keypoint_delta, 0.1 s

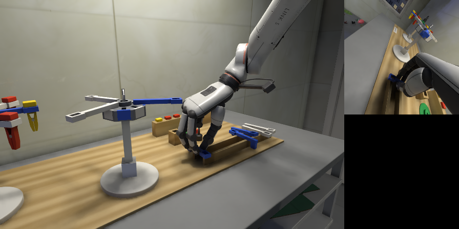R 76 275 587, -9 99 7, -94 -7 -33, 6, tips 21 55 175, 33 80 178, 8 84 178, -14 57 87, -30 57 78. Base. Camera 329, 0 29 96, 100 2 0

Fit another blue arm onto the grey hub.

R501500501494499498506500502t502515494i498490497m499488495r500501496l500501497 B500500500
